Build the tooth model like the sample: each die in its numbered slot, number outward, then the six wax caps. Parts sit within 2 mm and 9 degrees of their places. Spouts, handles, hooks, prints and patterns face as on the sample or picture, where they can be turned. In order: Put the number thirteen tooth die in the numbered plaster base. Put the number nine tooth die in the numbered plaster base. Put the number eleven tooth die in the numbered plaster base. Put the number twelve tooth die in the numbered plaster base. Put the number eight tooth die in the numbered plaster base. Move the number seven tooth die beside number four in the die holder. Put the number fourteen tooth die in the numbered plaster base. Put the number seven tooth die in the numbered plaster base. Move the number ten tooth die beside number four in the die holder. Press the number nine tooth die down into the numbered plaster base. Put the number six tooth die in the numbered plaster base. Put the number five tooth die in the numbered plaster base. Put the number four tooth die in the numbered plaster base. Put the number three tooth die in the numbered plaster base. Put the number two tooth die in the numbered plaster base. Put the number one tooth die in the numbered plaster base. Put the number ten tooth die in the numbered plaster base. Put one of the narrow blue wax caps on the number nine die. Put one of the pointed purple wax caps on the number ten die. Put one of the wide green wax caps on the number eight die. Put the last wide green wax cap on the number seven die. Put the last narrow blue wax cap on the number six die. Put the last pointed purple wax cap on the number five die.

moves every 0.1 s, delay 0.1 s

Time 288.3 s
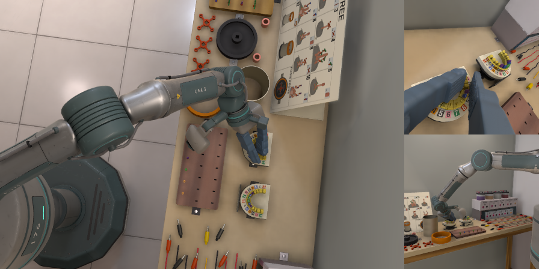C582 R544810278538561431423481440011e456708287

R497494499
R497491498500500499500
R497488499500500498500
R497488499500500498500
R495491498500500497500
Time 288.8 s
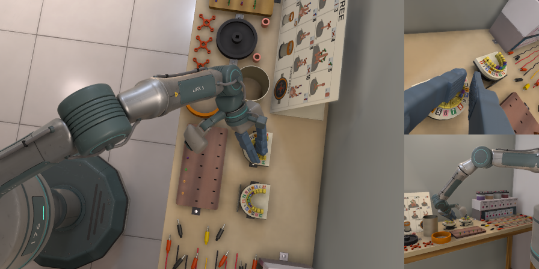C582 R544806278540561431422482440011e456704287

R492494496500500497500
R492497496
R494500497
R497501498
R499502499
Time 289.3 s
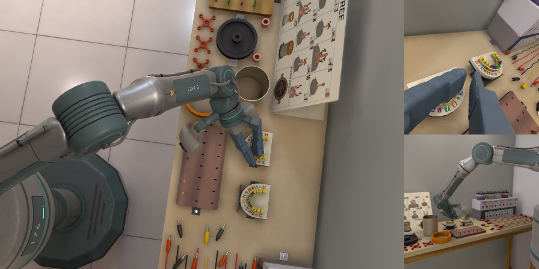C582 R541805277541560431422484440011e455700287

R499503499
R499503499
R499502499
hold
R499502499500500500500
hold
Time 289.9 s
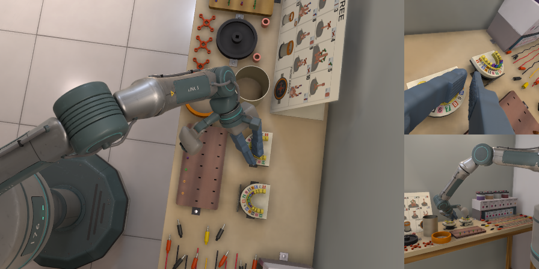C582 R541806277542559431422485440010e455701287

R498501499
R498500499
R498498499
R498496499503499498500
R498495499508498495500
R496494498513497494500
R494495498517497494500
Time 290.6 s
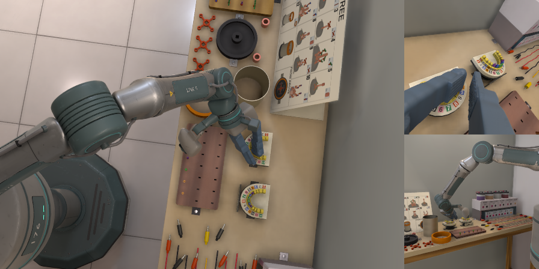C582 R541806277545561435422491438011e454696286

R492497498518498495500
R491498499519499497500
R489498499519500498500
R487498499519501500500
R485499498519502501500
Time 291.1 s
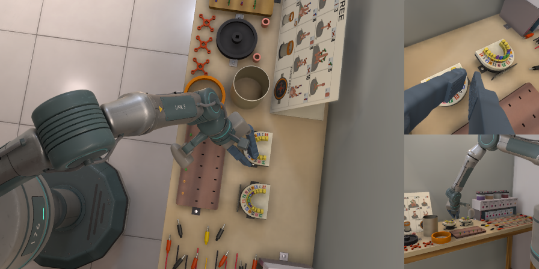C582 R537805276552575459425518437011e453679278

R485500498519502502500
R483500498519502503500
R482500498519503504500
R480501498519504504500
R479502498518504505500
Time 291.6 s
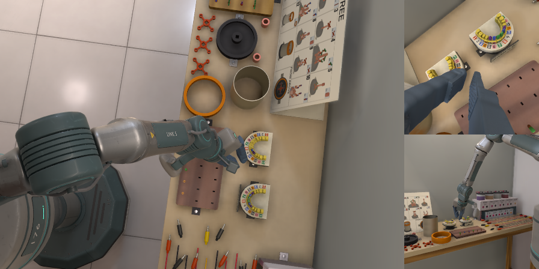C582 R529805276547587486421535450011e451668268

R478502499518504506500
R478503499518505507500
R477503498517505508500
R476504498516505508500
R476504499516505509500
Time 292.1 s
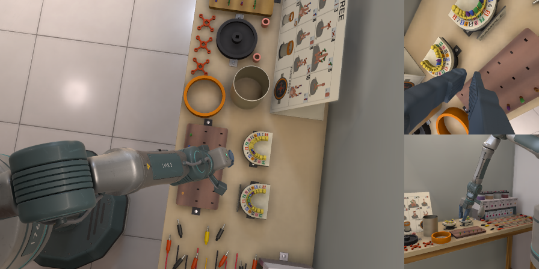C582 R519807276536592511413538470011e451663257

R476505499516505510500
R477504499516505510500
R478504499516506510500
R480504500515506511500
R482504500515505511500
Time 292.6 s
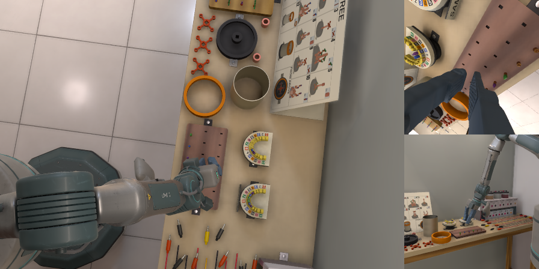C582 R508809275522591535404527490011e453664248

R483504500515505511500
R483504500515505511500
R485504501515504511500
R487504501515504511500
R489504501515504512500
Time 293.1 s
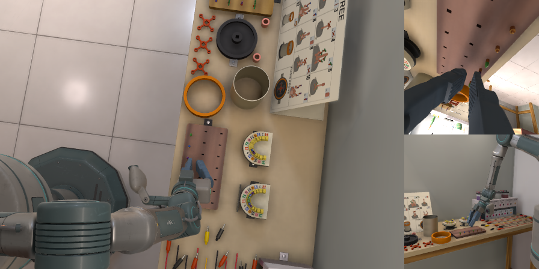C582 R499812276508581557400507504011e458671238

R490504502515503512500
R492504502514502511500
R494504501513502510500
R495503501510501507500
R497501500505500503500
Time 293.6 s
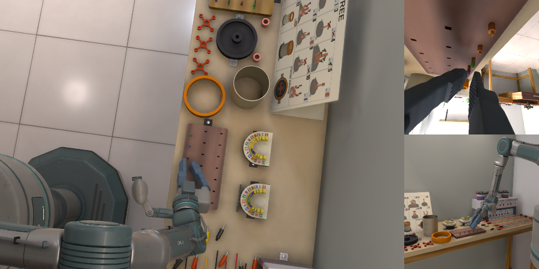C582 R495815277495564576402483508011e463684230

hold
hold
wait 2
R500499501
R501499502
hold
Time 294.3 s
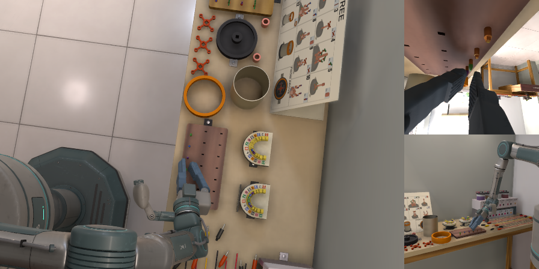C582 R495815277494561579402480507011e464687228

hold
R499499500
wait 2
R498502500
R498506500500501500500
R499506500
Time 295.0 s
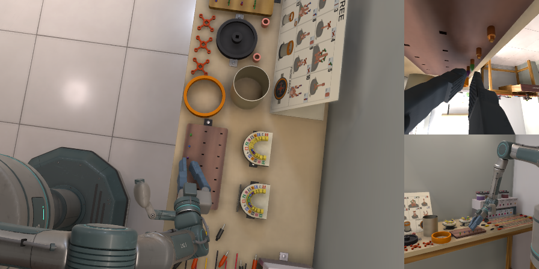C582 R495816277494561579402480507011e464688229

R499505500
R499503500
R500502500
hold
hold
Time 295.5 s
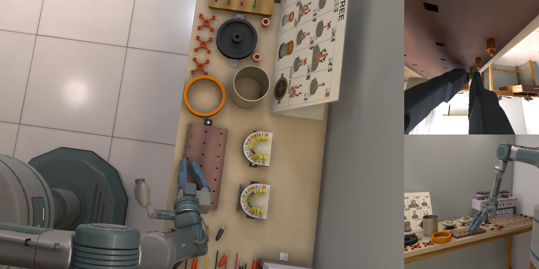C582 R495819277494561579402480508011e465690229

R499499500500500500496
hold
hold
hold
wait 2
R499498500
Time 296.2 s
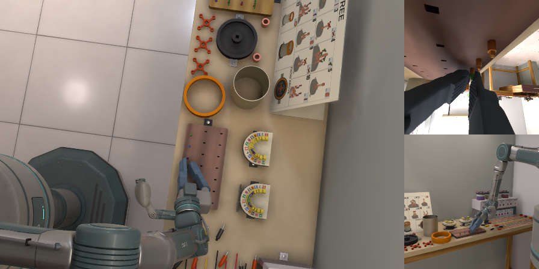C582 R495819277494561579402480508006e465690229

R499496500
R499494500
R499492500
R501488501500499500500
R505484502500497500500
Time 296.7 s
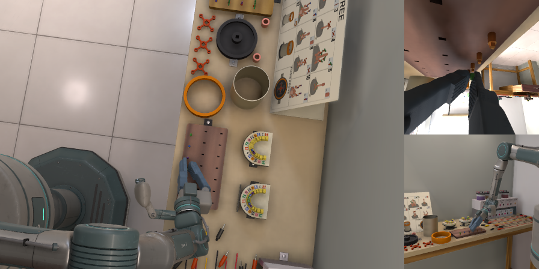C582 R495817277494561579402480508006e465689229

R513481505501496500500
R522481507501496500500
R531482510500496500500
R538484513500496500500
R542487515501496500500
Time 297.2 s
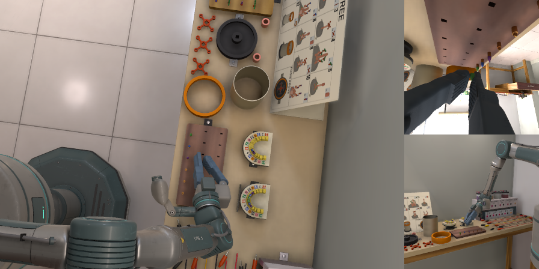C582 R507808281488560579402479501006e464687232

R544490514501496499500
R543493514501496499500
R542496513500496499500
R537499512500497499500
R529502510501497499500
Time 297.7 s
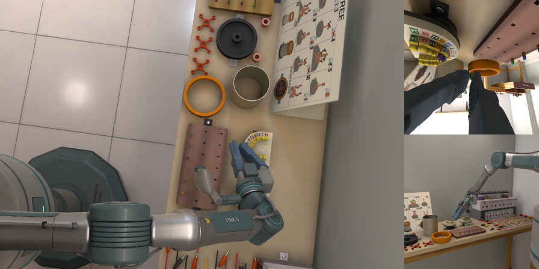C582 R531804290481560578403479492006e468702238

R520505506501497499500
R512507503501497499500
R504504502
hold
hold
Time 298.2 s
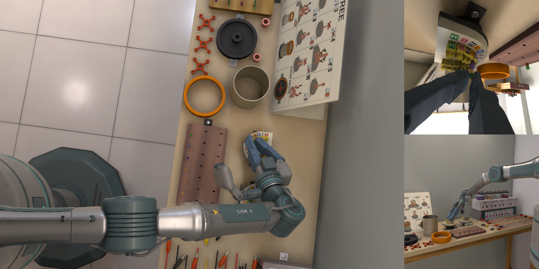C582 R539807293477560577403480487006e469724240

R498498499
hold
R498500499500500498500
R497501499501500496500
R498501500
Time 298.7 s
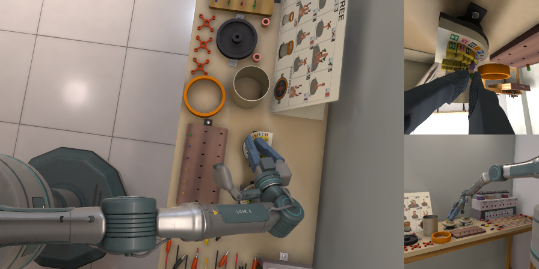C582 R539808293479560577403482487006e469723240

R499501500500500499500
R498502500
R498501499
R497501499
R498501499
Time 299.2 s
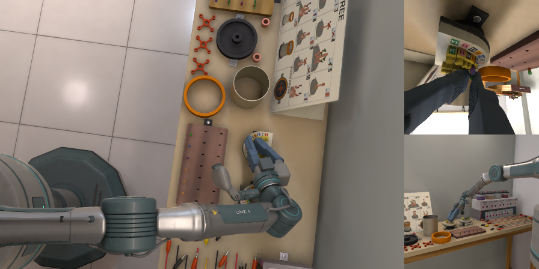C582 R539809293480560577402483487006e469723240

R498501500
R498501500
hold
R498500499
hold
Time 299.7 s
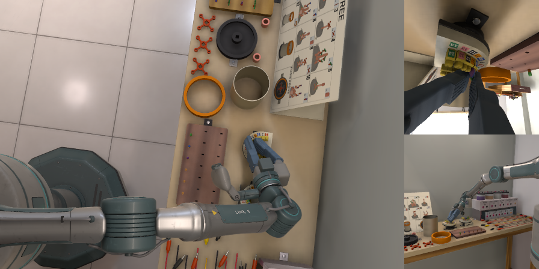C582 R539810293479560578402483487006e469724240

hold
R498500500500500500505
hold
hold
hold
R498498499
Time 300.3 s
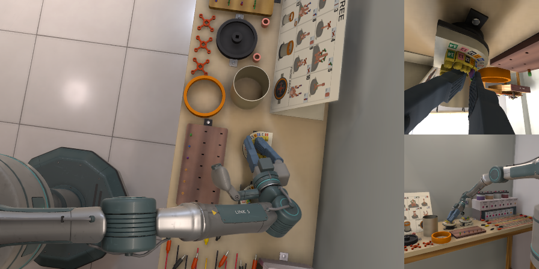C582 R539810293479560578402483487011e469725240

hold
R498495499
R498490499
R497488499
R496488499
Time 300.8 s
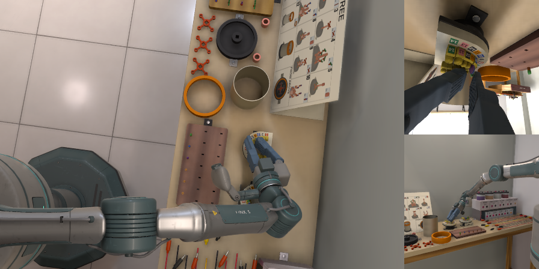C582 R539808293479560578402483487011e469722240

R494491498
R490494496
R490498496
R493500497
R496502498
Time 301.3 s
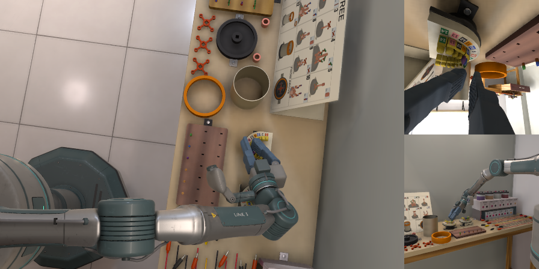C582 R536806291480560578402483487011e469714239

R498504499
R499505500
hold
R498502500
hold
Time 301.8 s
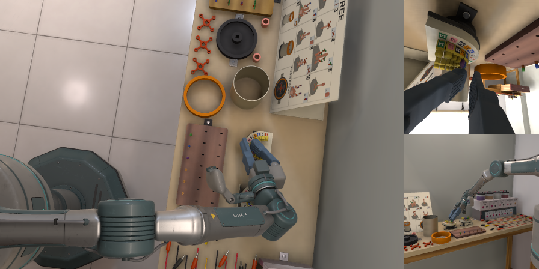C582 R536807291480560578402484487010e470716239

hold
R497499500
R496496500500501500500
R492492502499502501500
R486489504499503501500
R476490507498504501500
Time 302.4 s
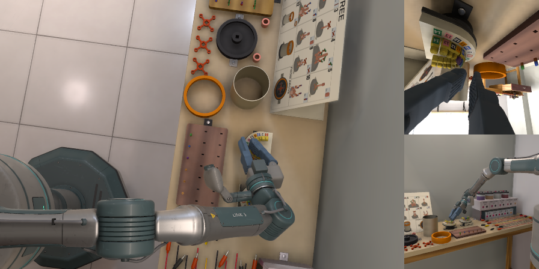C582 R534806292481560577402483489011e469711239

R467494509498505501500
R458498512498505501500
R453503514498504502500
R452508514498504502500
R455512513498504502500
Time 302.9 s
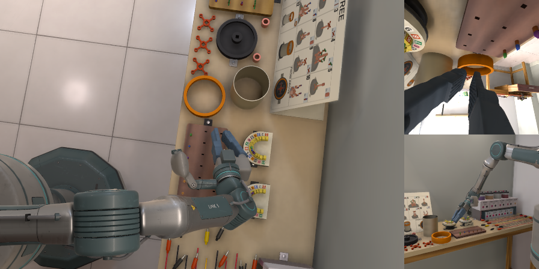C582 R514805297487563577402481499011e465690243

R462516511498504502500
R471518508498504502500
R481517505498503501500
R490514502499502501500
R496508500
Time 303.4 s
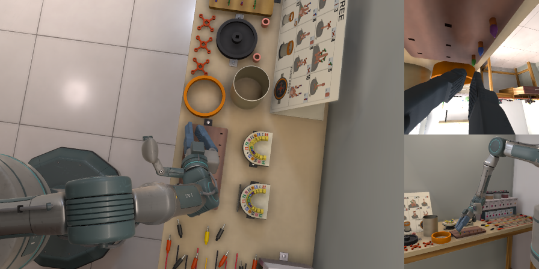C582 R498814302491565575403479507011e463685248

hold
hold
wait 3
R498498499
hold
hold
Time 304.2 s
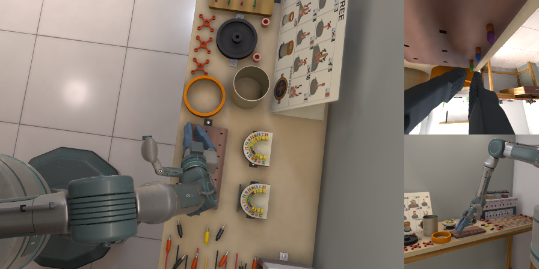C582 R498816302491565575403478508011e464687248

R499498499
hold
R499499499
R499502499
R498505499
R499506499
R499505499
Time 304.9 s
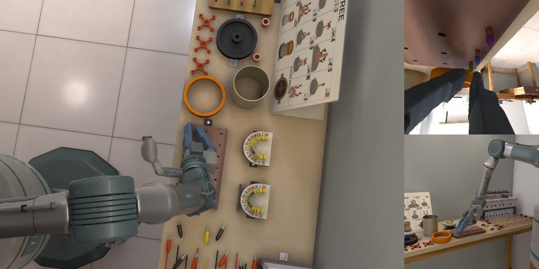C582 R498817302491565575403478508011e464688248

R499503499
R499501500
R500500500
hold
hold
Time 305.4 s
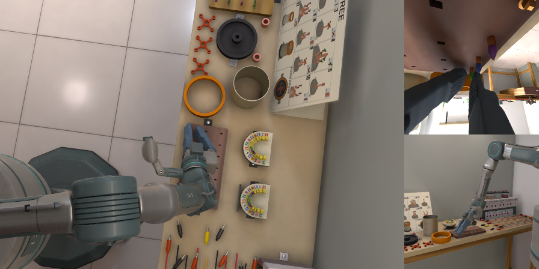C582 R498819302491565575403478508011e465690248

R499498499500501500496
hold
hold
R498499499
hold
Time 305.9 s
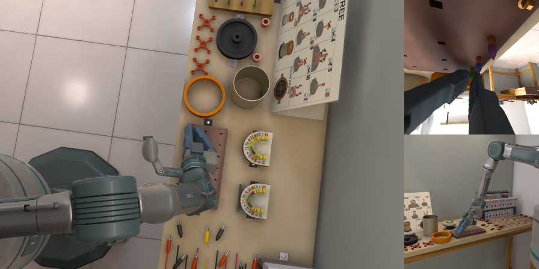C582 R498819302492565575403478508006e465690248

hold
R498498499
R499496499
R499493499
R499491499
R501488499500501500500
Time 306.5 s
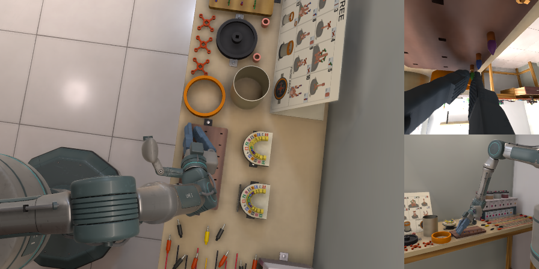C582 R498818302492565575403478508006e465689248

R505484498500502500500
R513481497500503500500
R520481495500504500500
R530481493500504500500
R538483492500504500500
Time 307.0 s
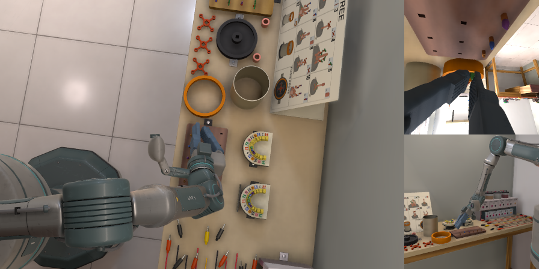C582 R505809300495566575403478514006e463683247

R542487491500505500500
R543490490500505500500
R543492490500505499500
R541496491500505499500
R535499493500505499500
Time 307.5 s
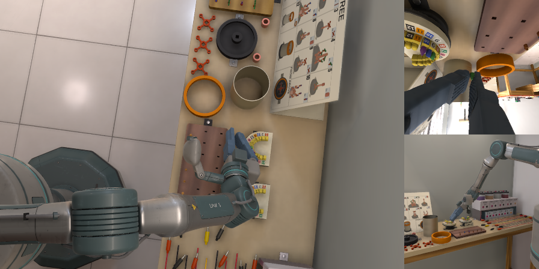C582 R529804296501566575405477522006e465688243

R528502494500505500500
R520505496500505500500
R512506497500504499500
R505503498
hold
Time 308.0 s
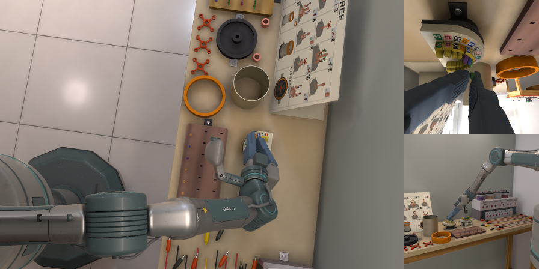C582 R541807294507566575407477528006e467698242

hold
R498499500500501500500
hold
hold
R499499499
R499500500
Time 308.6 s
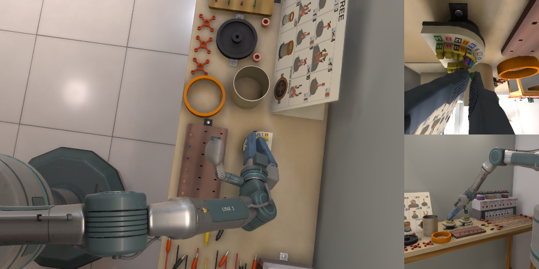C582 R542807294508566575407477529006e467698242

R498502500
R498503500
R499502499501500500500
R499501499
R499501499
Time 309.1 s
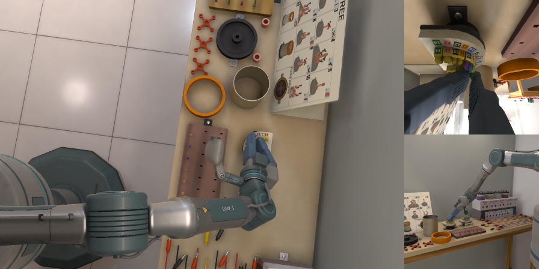C582 R542809294507566575407477529006e468700242

R498501499
R498501499
R498501499
hold
hold
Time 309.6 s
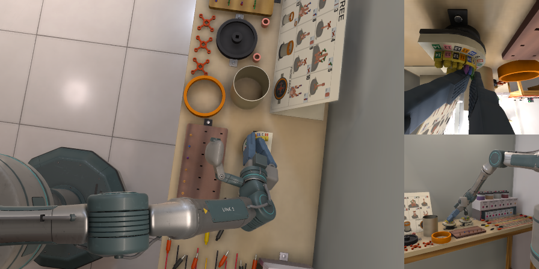C582 R542810294507565575407477529006e468701242

hold
hold
R499499499500500500505
hold
hold
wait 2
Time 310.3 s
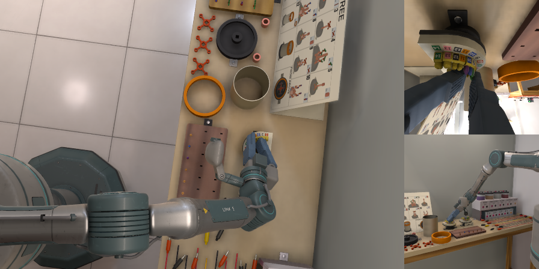C582 R542810294507565575407477529011e468701242

R498498499
R497496499
R497492500
R498489500501500498500
R498488500502500496500
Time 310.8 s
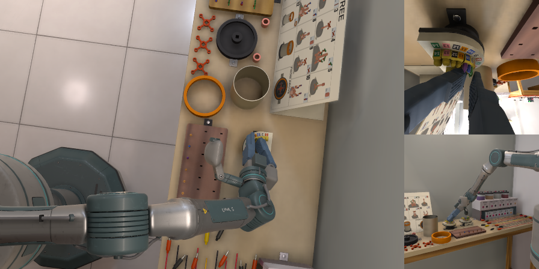C582 R541809294508565575407477529011e468700242

R496489499503500495500
R493492500504500495500
R490496500504500495500
R491499500
R495501500
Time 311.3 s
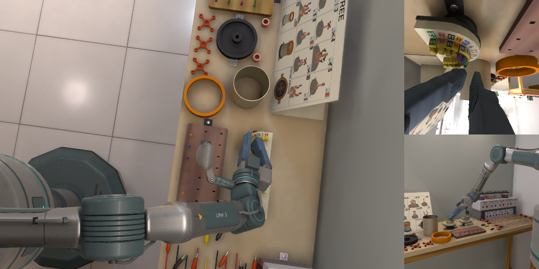C582 R539806294513560579406483528011e467695241

R498502500
R498503500
R498503499
R499503499
hold
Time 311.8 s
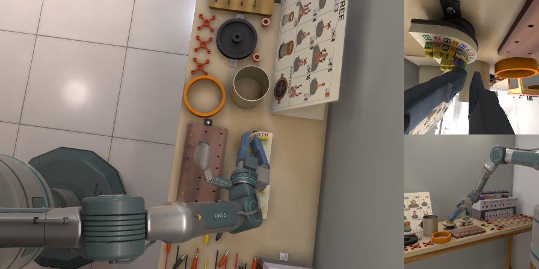C582 R538807294513560579405484528010e467696241

hold
hold
R498499500
R497496500
R492492500501499500500
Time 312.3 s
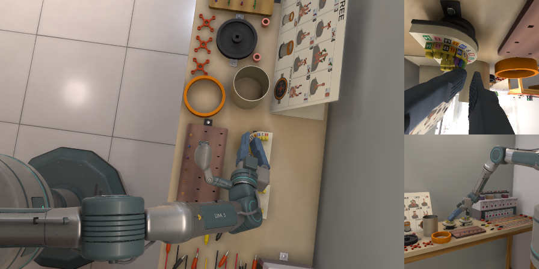C582 R538807294513560579405483528011e467696241

R485489500501497500500
R474490499501495500500
R465493499501495501500
R456499499501495501500
R450503500501494500500
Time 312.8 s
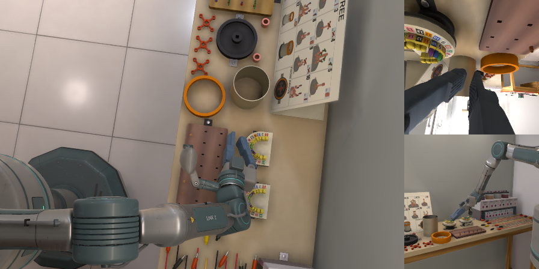C582 R526804294508559581404483522011e465689240

R449507500501494500500
R451511500501495501500
R458515500501495501500
R467517499501495501500
R479517499501495501500
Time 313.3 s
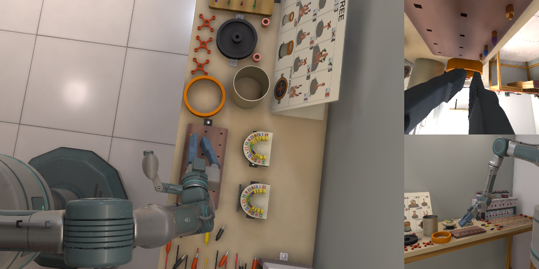C582 R501810294500557582402482513011e464684239

R489515499501496500500
R495508500
hold
hold
R499499499
